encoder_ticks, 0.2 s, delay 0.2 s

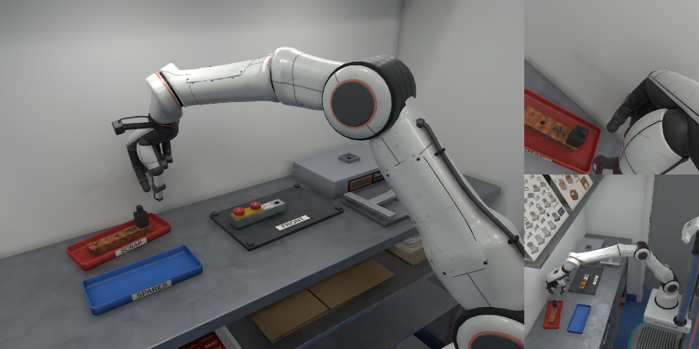R joints -27 32 68 -25 52 3, 746 337 123, 0 -2 -100, 97 26 -1, 24, tips 21 35 177, 21 99 178, 9 62 105, -14 57 93, -30 55 84. Torso joints 368. Base. Camera -151 450 531, 83 -38 -40, -43 -90 -3
1742,2409,2823,1767,2642,2084,24,21,35,177,21,99,178,9,62,105,-14,57,93,-30,55,84,368,0,0,2048

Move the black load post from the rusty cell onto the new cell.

1739,2447,2763,1807,2654,2025,24,21,35,177,21,98,178,9,62,105,-14,57,93,-30,55,84,368,0,0,2048
